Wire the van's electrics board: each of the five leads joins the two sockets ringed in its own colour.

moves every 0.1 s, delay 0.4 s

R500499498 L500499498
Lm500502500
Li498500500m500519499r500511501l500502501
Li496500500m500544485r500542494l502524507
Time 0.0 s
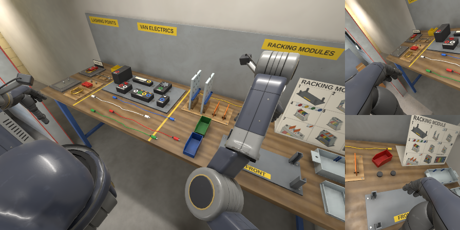C543 R568591345478597510592517536096t515488623i521606624m504606625r487607622l472604602e520583277 L383587351508595529552521417096t515512623i521394624m504394625r487393622l472396602e414614297 E532543

L501499499i495500500m502554462r502563467l506554496
Lm502539457r503549448l507560468
Li498500500m502516470l505537455
Ll501510466
Lm500501494l500500486
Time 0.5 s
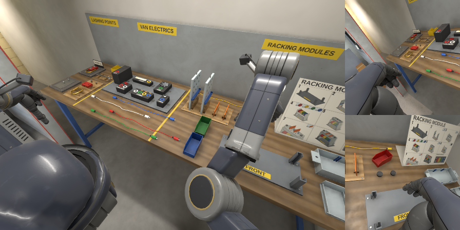C543 R568591345478597510592517536096t515488623i521606624m504606625r487607622l472604602e520583277 L383587351508595529552521417085t515512623i518395624m504429616r487425619l473412608e414614297 E532543

Lm500500496r500500498l500498495
Rm500498500 Lm500500497r500499496l500499497
Ri498500500m500481499r500489501l500498501
Ri496500500m500456485r500458494l502476507 Lr500500498
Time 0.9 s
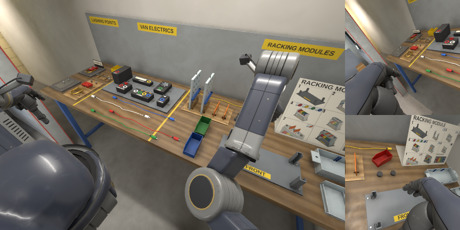C543 R568591345478597510592517536096t515488623i521606624m504606625r487607622l472604602e520583277 L384587351508595529552521417072t515512623i515395624m506456578r490460571l479462564e414614297 E532543

Ri495500500m502446462r502437467l506446496
Rm502460457r503451448l507440468
Ri498500500m502484470l505463455
Rl501490466
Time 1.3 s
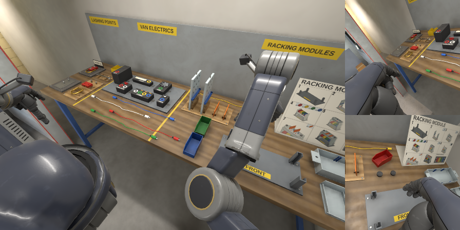C543 R568591345478597510592517536091t515488623i519605624m504582622r487588622l472597606e520583277 L384587351508595529552521417072t515512623i515394624m506456574r490460567l478461560e414614297 E532543

Rm500499494l500500486
Rt500501500i500499500m500500496r500501495l500501494 Lt500499500i500501500
R504499497501500500500t500509501i500491501 L504499498500501499500t500491502i500508502
R508499494503501499500t500514501i500488501 L509499498500502499500t500488501i500512501
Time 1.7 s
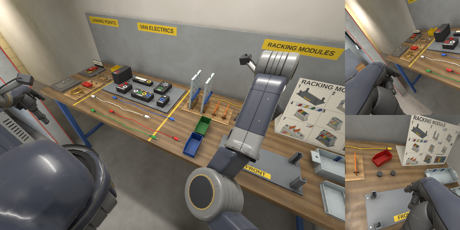C543 R568591345478597510592517536071t515488623i516605624m506544579r490540572l479537570e520583277 L384587351508595529552521417072t515512623i515394624m506456574r490460567l478461560e414614297 E532543

R516498489506503497500t500515501i500485501r500500499 L519498498500504497500t500486501i500515501
R524497484510504496500t500513500i500486500 L530497497499506495500t500489500i500512500
R532496480513505495500t500513500i500487500 L539496497499507494500t500489500i500512500e497500495
R538495476514506494500t500513500i500488500 L546496497499509493500t500489500i500512500e488500481
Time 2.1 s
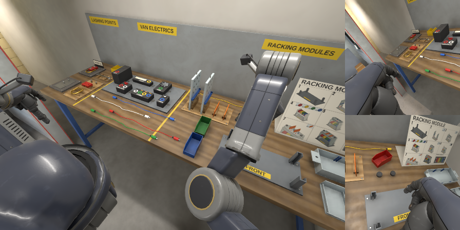C543 R570591344478597512592516536059t515496624i515596625m506544575r490540566l479539560e521584277 L385587351509595529551520416060t515504625i515403625m506456574r490460567l478461560e415614297 E532543

R540495474515507493500t500512500i500488500 L549497496499510492500t500489500i500512500e486498478
R541495474516507493500t500510500i500489500 L550497496499510491500t500490500i500505500e489497484
R541496475516506493500t500508500i500495500 L550496496498510491500t500497500e492496491
R541496475516507493500t500502500i500497500 L550496497498511491500t501487497i502517496m500500498r500500498l501500498e496496498
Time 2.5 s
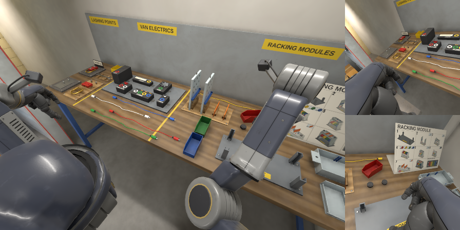C543 R581590338485595528595505532036t515511624i515581625m506544575r490540566l479539560e521590275 L399586350518595526544516412040t515491625i515417625m506456574r490460567l478461560e415615297 E532543

R541496475516507493500t500503500i499498500 L550497497499511492500t500498500i500503500m501500500r500500499l501500500e500498504
R541496475516507494500t501513497i501485497m500500498r500500499l500501499 L551497497499510492500t501486497i501513497m500500499r500500499l500500499e504500509
R541496475515507494500t500501500i500499500m500500499r499500500l501500500 L551496497499510491500t499503501i498493501m500500501r500500501l500500501e505499510
R541497475516507493500t500498500r499500500 L550496497499510491500i499494501e502498507
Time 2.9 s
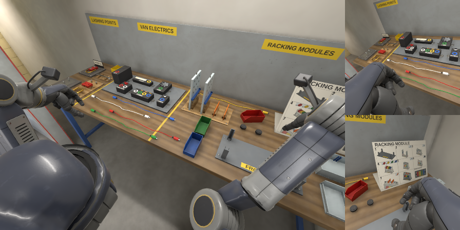C543 R599588329499587550597489522019t515523624i516570625m506544575r490540566l479539560e524599272 L421585349533592520532509406026t515481625i516425625m506456574r490460567l478461560e410614290 E532543

R541497475516507493500i499507501m500500501r500500501 L550497497498510491500e501498507
R540497475516507493500 L550497497498510492500e499496506
R540497476516507493500 L550497497499510492500e503497510
R541497476516507493500 L550497497499510492500e503497511
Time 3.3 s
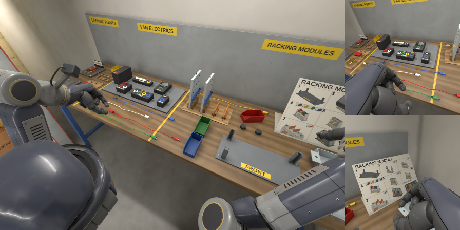C543 R619585318515570570596474506013t515527624i516566625m506544573r490540566l479539560e531610267 L446583348548587511516503401018t515476624i515430625m506456574r490460566l479461560e411613294 E532543

R538497476514505494500 L551497498499510491500e504497512
R534496476512503494500 L550497497499510491500e509499515
R526494478508500494500 L550497497499510492500e515502519
R516492479503496494500 L550497498499510492500e519503520
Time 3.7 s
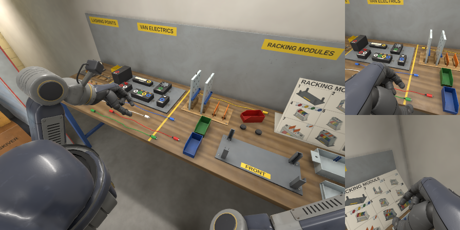C543 R638583308529549582593465489016t515525624i515568625m506544574r490540567l479539560e538617263 L468582347559581501502500400021t515478624i515428625m506456574r490460566l479461560e411611298 E532543

R507489480498492494500 L546497498499509492500e519503518
R499488481493489494500 L541498497499508493500e518503515
R494486481491487494500 L531498498499506495500
R493486481490486494500 L521498498500504496500
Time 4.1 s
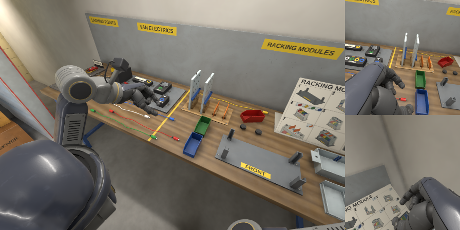C543 R649580299532537587590458484016t515525624i515568625m506544574r490540567l479539560e549622258 L491581346567573489486498401021t515479624i515428625m506456574r490460566l479461560e416611306 E532543

R493486481489486494500 L511499498500502497500
R493486482489486494500
R493486482490486494500 L500499499
R493487482490486495500
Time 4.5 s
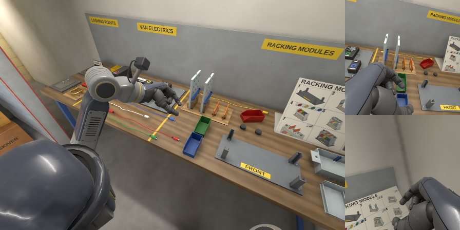C543 R647575291520546587586450506016t515525624i515568625m506544574r490540567l479539560e562621257 L505580345572567481476498403021t515479624i515428625m506456574r490460566l479461560e422612311 E532543

R493487482489486495500
R493486482489486494500
R492486482490486494500
R492486482490486495500e536481484
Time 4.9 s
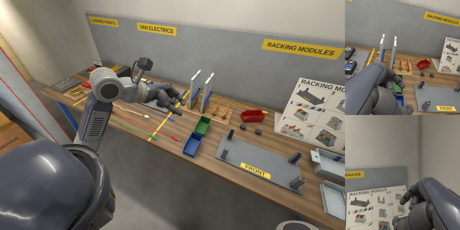C543 R644570284507558581578446532016t515525624i515568625m506544574r490540567l479539560e579614258 L506580345572566481476498403021t515479624i515428625m506456574r490460566l479461560e423612311 E532543

R493485482489486494500e540492463
R493486482489486494500e541499444
R492488482490486495500e536497439
R492487483490486495500e530490442
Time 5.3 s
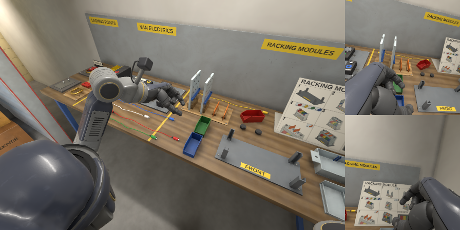C543 R640564276497570571564446555016t515525624i515568625m506544574r490540567l479539560e595605254 L506580345572566481476498403021t515479624i515428625m506456574r490460566l479461560e423612311 E532543

R491487484490486495500e526483447
R491487484490486495500e522478452
R491486483490486495500e518475456
R491486483490486494500e514471459
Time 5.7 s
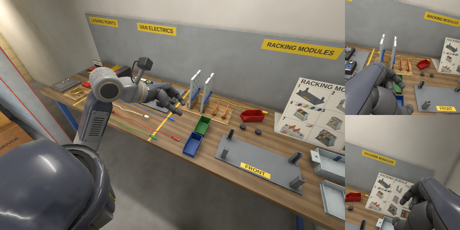C543 R636559268491582557545453576016t515525624i515568625m506544574r490540567l479539560e611603229 L506580345572566481476498403021t515479624i515428625m506456574r490460566l479461560e423612311 E532543

R491489485490487494500e510473465
R491492489491489495500e507474472
R490499498491493494500e503483478
R490509509492498493500e500492485
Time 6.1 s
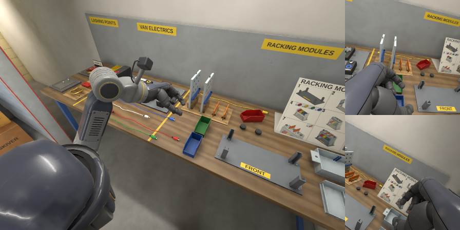C543 R633554261488591540524464590016t515525624i515568625m506544574r490540567l479539560e619591209 L506580345572566481476498403021t515479624i515428625m506456574r490460566l479461560e423612311 E532543

R489519520493503493500e498499487
R488528530494507492500e496502482
R488533535495509492500e496500482
R488535537495511492500e499502496
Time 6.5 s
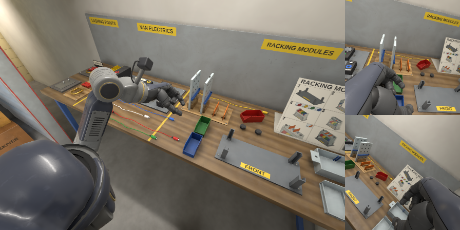C543 R630554259491596527512474596016t515525624i515568625m506544574r490540567l479539560e621584201 L506580345572566481476498403021t515479624i515428625m506456574r490460566l479461560e423612311 E532543

R488536538495511491500e501505511
R488536539495511491500e502505521
R489533536496510492500e503503521
R490528531497509493500
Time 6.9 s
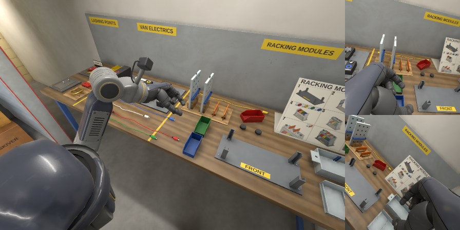C543 R626566271505598517520482596016t515525624i515568625m506544574r490540567l479539560e619584194 L506580345572566481476498403021t515479624i515428625m506456574r490460566l479461560e423612311 E532543

R493521523497507494500
R495514515498505496500
R497508507
R499502502500501499500
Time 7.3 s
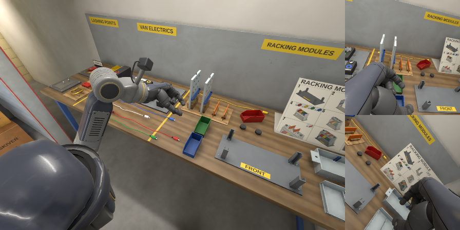C543 R622582287518598507533487594016t515525624i515568625m506544574r490540567l479539560e620585200 L506580345572566481476498403021t515479624i515428625m506456574r490460566l479461560e423612311 E532543

hold
hold
R499500499
hold
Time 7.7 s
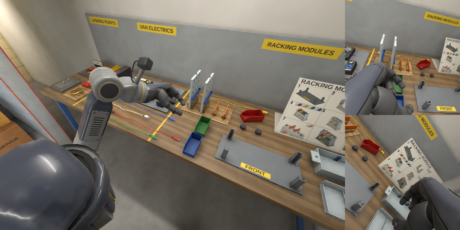C543 R620587293524597504538487592016t515525624i515568625m506544574r490540567l479539560e621585207 L506580345572566481476498403021t515479624i515428625m506456574r490460566l479461560e423612311 E532543

hold
R499499498 L499499499
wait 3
E490502
E464507
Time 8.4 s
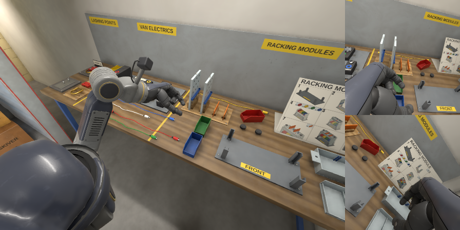C543 R620587293524597503538487592016t515525624i515568625m506544574r490540567l479539560e621585207 L506580345572566481476498403021t515479624i515428625m506456574r490460566l479461560e423612311 E532543

E431513
E405518
E397520
E410517
E440511
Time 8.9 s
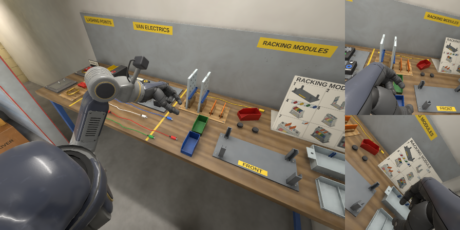C544 R615587303523597505530487594016t515525624i515568625m506544574r490540567l479539560e623585217 L497579345574566486484498401021t515479624i515428625m506456574r490460566l479461560e417611305 E527543

hold
hold
hold
hold
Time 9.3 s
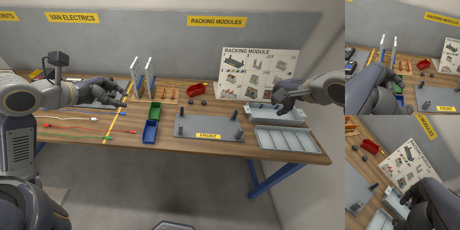C548 R580586341520597514494487599016t515525624i515568625m506544574r490540567l479539560e619583263 L455578337573566514521498402021t515479624i515428625m506456574r490460566l479461560e395610271 E506548

hold
hold
hold
B504500501
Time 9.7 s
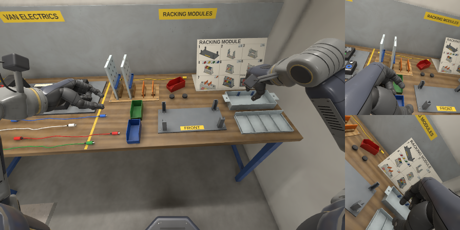C549 R568585349518597516483487598016t515525624i515568625m506544574r490540567l479539560e615583276 L444578332571566522531498405021t515479624i515428625m506456574r490460566l479461560e391610260 E500549

B512501502
B521503503
B529504503
B537505505
B544506506
B550506507
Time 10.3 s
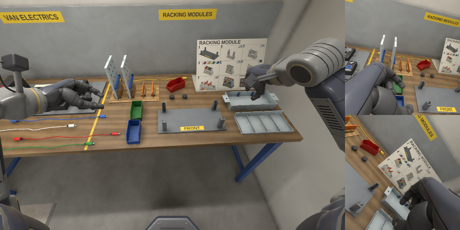C548 R568585350518597516483487598016t515525624i515568625m506544574r490540567l479539560e614583280 L443577333571566522531499405021t515479624i515428625m506456574r490460566l479461560e391610263 E500549

B554507507
R500500499 B557507508
B558508508
B559508508
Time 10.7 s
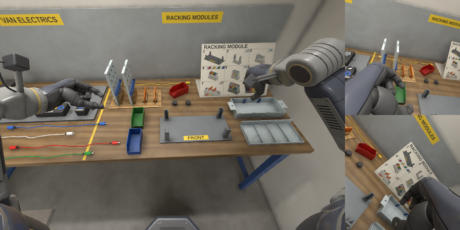C549 R568585349518597516483487598016t515525624i515568625m506544574r490540567l479539560e614583277 L444578332571566522531498405021t515479624i515428625m506456574r490460566l479461560e391610260 E500549

B558507507
B555507507
B551507507
L500499497 B546506507
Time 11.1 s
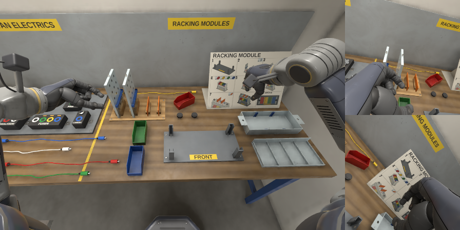C549 R568585349518597516483487598016t515525624i515568625m506544574r490540567l479539560e614583276 L444578332571566522531498405021t515479624i515428625m506456574r490460566l479461560e391610260 E500549

B540505506
B533504504
B525503503
B516502502
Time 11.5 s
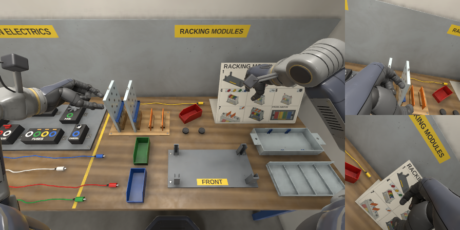C549 R568585348518597515483488598016t515525624i515568625m506544574r490540567l479539560e614583278 L444578332571566522531498405021t515479624i515428625m506456574r490460566l479461560e391610261 E500549

B507501501
hold
hold
hold
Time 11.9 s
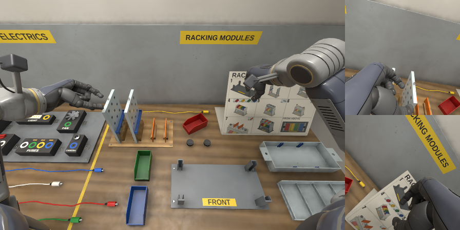C549 R568585348518597515483488598016t515525624i515568625m506544574r490540567l479539560e615583276 L443578331572566522531498405021t515479624i515428625m506456574r490460566l479461560e391610259 E500549

hold
hold
hold
hold
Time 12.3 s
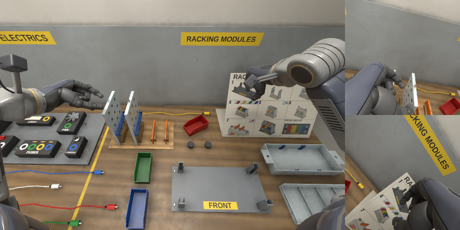C549 R568585348518597516484487598016t515525624i515568625m506544574r490540567l479539560e615583276 L443577332571566522531498405021t515479624i515428625m506456574r490460566l479461560e391610260 E500549

hold
R497502503500501498500
R492506510500501496500
R486512519499502493500 L500500500
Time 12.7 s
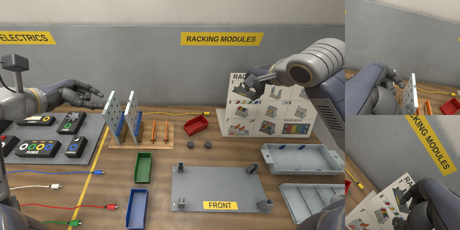C549 R568585349518597515483488598016t515525624i515568625m506544574r490540567l479539560e615583276 L444578332572566522531498405021t515479624i515428625m506456574r490460566l479461560e391610259 E500549

R482516526499504490500
R477520532498505487500
R474524536498505485500
R473527537499506484500e462486540
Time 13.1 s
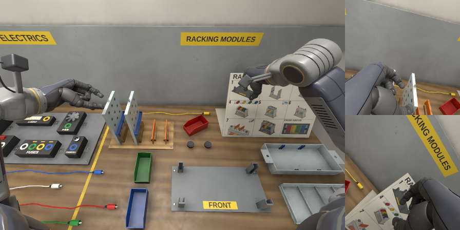C549 R566587352522596515484488598016t515525624i515568625m506544574r490540567l479539560e612581282 L443578332571566522531498405021t515479624i515428625m506456574r490460566l479461560e391610260 E500549

R474529536499506484500
R478532531499505485500
R481538526499504487500
R485544521499503490500
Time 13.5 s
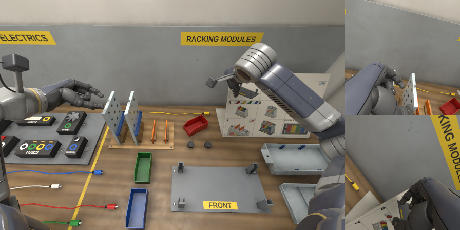C549 R557597367542590509490495599016t515525624i515568625m506544574r490540567l479539560e599576298 L444578332571566522531498405021t515479624i515428625m506456574r490460566l479461560e391610260 E500549

R489547516500502492500e470514510
R493544511500502494500
R494538508500502496500
R496528506500501498500
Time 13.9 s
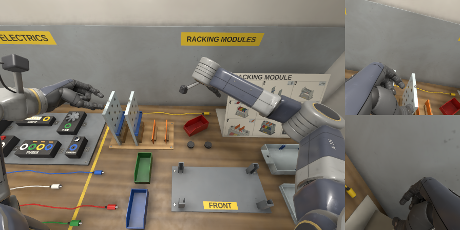C549 R549609379559580503496499600016t515525624i515568625m506544574r490540567l479539560e585576307 L444578332571566522531498405021t515479624i515428625m506456574r490460566l479461560e392610259 E500549

R498518503500500498500
R500509501
hold
hold
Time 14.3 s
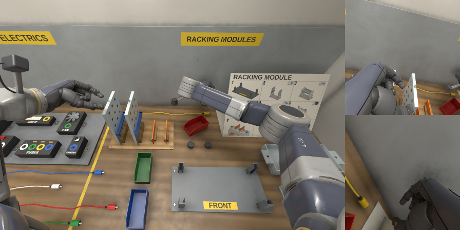C549 R545628385567574500500500600016t515525624i515568625m506544574r490540567l479539560e574582310 L444578332571566522531498405021t515479624i515428625m506456574r490460566l479461560e391610259 E500549

hold
hold
hold
R501498499
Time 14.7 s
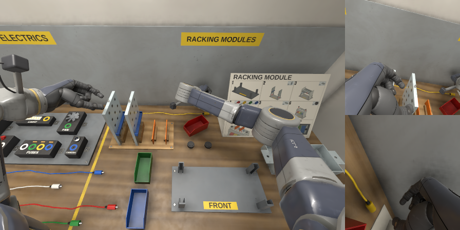C549 R544633386569573500500500600016t515525624i515568625m506544574r490540567l479539560e571584311 L444578332572566522531498405021t515479624i515428625m506456574r490460566l479461560e392610259 E500549

L502499498
hold
L501499499
hold
R501500499
R501503499
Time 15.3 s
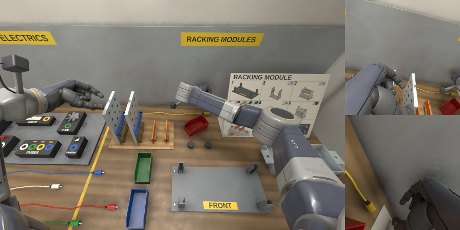C549 R545633386568573500500500600016t515525624i515568625m506544574r490540567l479539560e571584311 L444578332572566522531498405021t515479624i515428625m506456574r490460566l479461560e392610259 E500549

R501507499
R501514499500501500500
R500520499
R500524499500501501500e493508499
R501525499e493508499
R501523499
